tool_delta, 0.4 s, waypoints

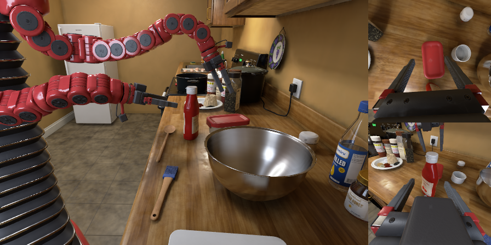R -55 215 754, 85 29 44, 46 0 -89, 80. L 170 194 862, 45 89 -5, 25 -18 -95, 80. Camera 374, 0 37 93, 100 0 0

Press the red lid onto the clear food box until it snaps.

done
